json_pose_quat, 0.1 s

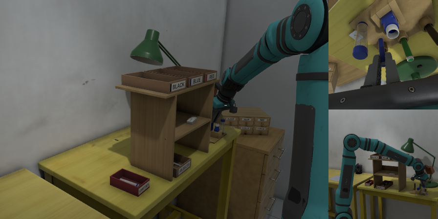R 758 1 65, 38 18 -91, -42 91 1, 10. Camera -338 393 451, 95 -14 -29, -14 -99 4
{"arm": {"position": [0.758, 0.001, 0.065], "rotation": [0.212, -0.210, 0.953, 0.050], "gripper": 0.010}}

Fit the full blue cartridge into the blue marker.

{"arm": {"position": [0.758, 0.001, 0.069], "gripper": 0.007}}
